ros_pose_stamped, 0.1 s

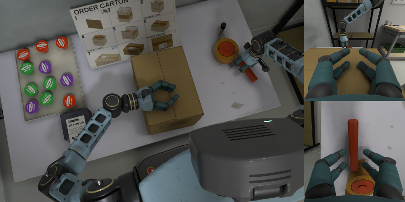R 422 -423 55, 0 0 -100, -23 97 0, 39, tips 19 -27 131, 19 28 131, -19 28 131, -19 -28 131. L 350 -38 250, -8 -98 -17, -100 8 0, 20, tips 19 18 131, 19 -18 131, -19 -18 131, -19 18 131. Base. Camera 96 128 1250, 24 -8 -97, -33 -94 0
right_pose: {position: {x: 0.4216, y: -0.4227, z: 0.0547}, orientation: {x: 0.116, y: -0.993, z: 0.001, w: 0.001}}
right_gripper: {position: 0.0386}
right_thumb: {thumb_x: 0.0186, thumb_y: -0.0268, thumb_z: 0.1314}
right_index: {index_x: 0.0186, index_y: 0.0280, index_z: 0.1311}
right_middle: {middle_x: -0.0186, middle_y: 0.0279, middle_z: 0.1311}
right_ring: {ring_x: -0.0186, ring_y: -0.0282, ring_z: 0.1313}
left_pose: {position: {x: 0.3500, y: -0.0378, z: 0.2503}, orientation: {x: 0.520, y: -0.562, z: 0.437, w: 0.473}}
left_gripper: {position: 0.0196}
left_thumb: {thumb_x: 0.0185, thumb_y: 0.0179, thumb_z: 0.1312}
left_index: {index_x: 0.0186, index_y: -0.0179, index_z: 0.1311}
left_middle: {middle_x: -0.0186, middle_y: -0.0184, middle_z: 0.1309}
left_ring: {ring_x: -0.0186, ring_y: 0.0180, ring_z: 0.1308}
base: {forward: 0.0000, left: 0.0000, turn_left: 0.000}

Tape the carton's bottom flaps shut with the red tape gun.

right_pose: {position: {x: 0.4232, y: -0.4233, z: 0.0321}, orientation: {x: 0.120, y: -0.993, z: 0.003, w: -0.002}}
right_gripper: {position: 0.0180}
right_thumb: {thumb_x: 0.0186, thumb_y: -0.0141, thumb_z: 0.1314}
right_index: {index_x: 0.0186, index_y: 0.0163, index_z: 0.1311}
right_middle: {middle_x: -0.0186, middle_y: 0.0162, middle_z: 0.1311}
right_ring: {ring_x: -0.0186, ring_y: -0.0160, ring_z: 0.1313}
left_pose: {position: {x: 0.3505, y: -0.0375, z: 0.2488}, orientation: {x: 0.520, y: -0.561, z: 0.437, w: 0.474}}
left_gripper: {position: 0.0200}
left_thumb: {thumb_x: 0.0185, thumb_y: 0.0181, thumb_z: 0.1312}
left_index: {index_x: 0.0186, index_y: -0.0182, index_z: 0.1312}
left_middle: {middle_x: -0.0186, middle_y: -0.0172, middle_z: 0.1304}
left_ring: {ring_x: -0.0186, ring_y: 0.0164, ring_z: 0.1312}
base: {forward: 0.0000, left: -0.0001, turn_left: 0.000}
